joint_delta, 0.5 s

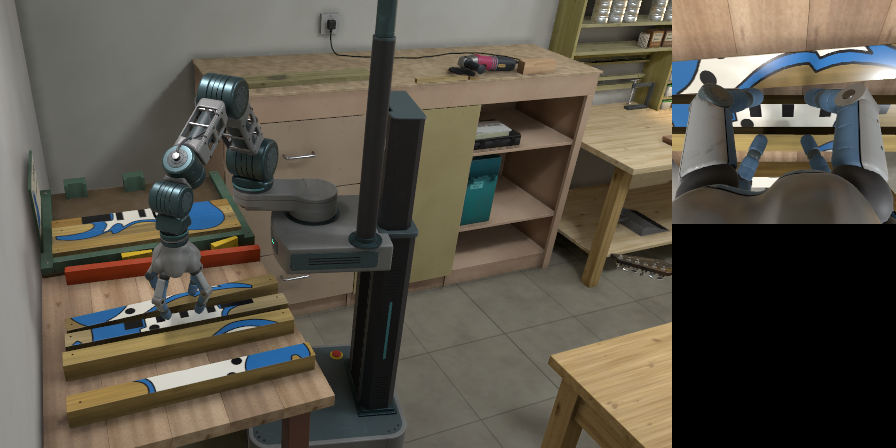R joints 4 -68 29 99 0 52 -85, 407 348 904, 0 -1 -100, -85 52 0, 80, tips 0 -49 157, 49 0 157, 0 49 158, -49 0 157. Torso joints 590. Base. Camera 286 1529 1770, -17 -86 -49, -99 16 6

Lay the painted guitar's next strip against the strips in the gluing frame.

R489504519492499485509501t500500500i500500500m500500500r500500500 B500500500
